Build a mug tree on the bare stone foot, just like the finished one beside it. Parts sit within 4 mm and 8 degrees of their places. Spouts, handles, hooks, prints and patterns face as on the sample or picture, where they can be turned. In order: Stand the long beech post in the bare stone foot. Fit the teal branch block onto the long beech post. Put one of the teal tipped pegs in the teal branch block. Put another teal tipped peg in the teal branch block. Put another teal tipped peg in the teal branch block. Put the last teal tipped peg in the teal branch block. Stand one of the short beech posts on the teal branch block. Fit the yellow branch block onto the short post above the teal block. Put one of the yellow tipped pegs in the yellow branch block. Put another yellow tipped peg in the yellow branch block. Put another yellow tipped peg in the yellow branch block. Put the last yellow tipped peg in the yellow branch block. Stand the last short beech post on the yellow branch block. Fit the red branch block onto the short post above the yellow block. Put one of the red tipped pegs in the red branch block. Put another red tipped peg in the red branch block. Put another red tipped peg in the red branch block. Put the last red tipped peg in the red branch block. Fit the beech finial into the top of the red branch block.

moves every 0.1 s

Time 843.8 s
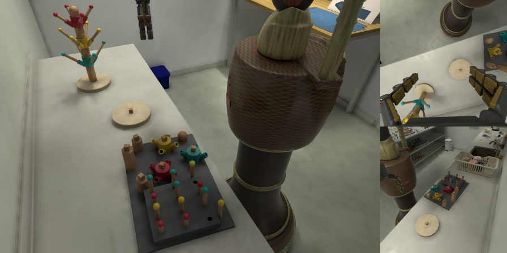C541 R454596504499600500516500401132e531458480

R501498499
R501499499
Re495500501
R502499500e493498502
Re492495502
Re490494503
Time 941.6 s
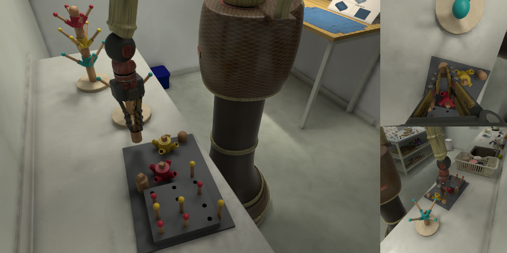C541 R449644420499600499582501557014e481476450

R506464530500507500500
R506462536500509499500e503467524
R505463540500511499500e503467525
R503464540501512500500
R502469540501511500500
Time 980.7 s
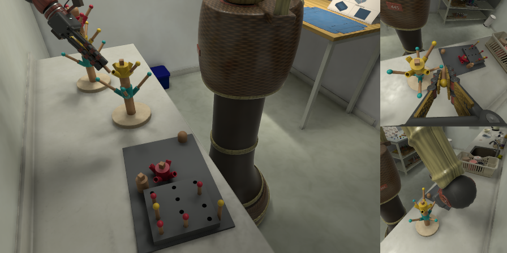C541 R420600453563574476495473404010e453476488

R483501561508523492500
R490508557506519495500
R496512550505515497500
R501512536503510499500
R502508522502505500500
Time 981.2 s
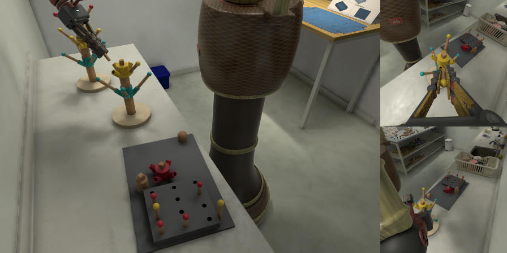C541 R415604480560571462462484409010e449480508

R501503509501502500500
R501501503
hold
hold
hold
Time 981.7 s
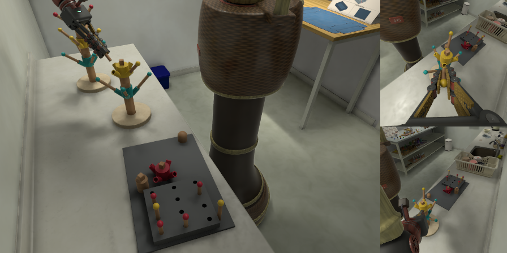C541 R415606483559571462460485409010e448480510

hold
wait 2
R502499500
R502499499
hold
hold
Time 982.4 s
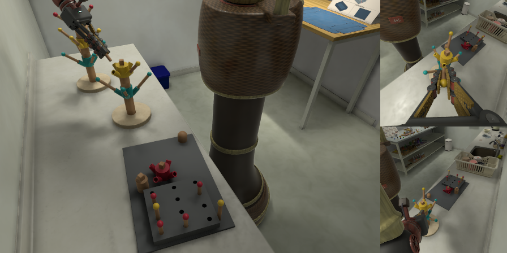C541 R415606483559571462460485409010e448480510

hold
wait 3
R506497498500501502500
R511497496499502504500
R512499495
R509503496500501501500
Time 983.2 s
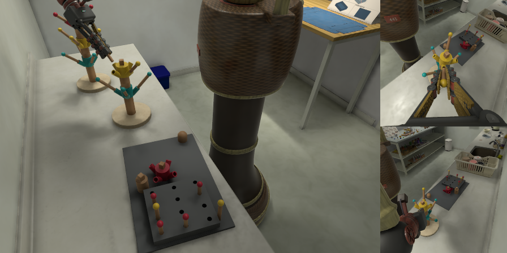C541 R418606481556573460459482410010e451476510

R505507497
R504508497498497501500
R503506498486483509500
R503505499472468518500
R504506499465459523500
